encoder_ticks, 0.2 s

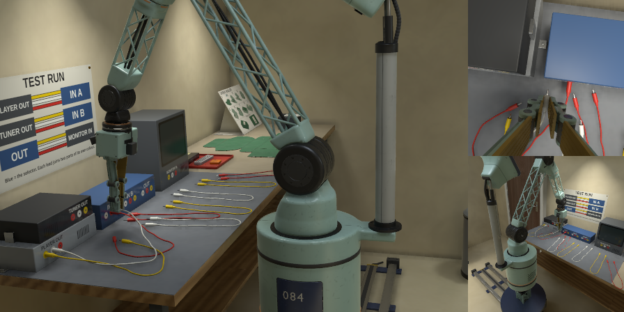R joints 94 25 127 4 23 -6, -9 -609 888, 2 -10 -100, -100 3 -2, 11. Torso joints 16. Base. Camera 1545 311 1434, -92 -31 -23, -31 95 -5
3122,2329,3488,2089,2312,1978,11,16,0,0,2048

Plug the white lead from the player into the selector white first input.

3132,2354,3486,2062,2286,1994,0,16,0,0,2048
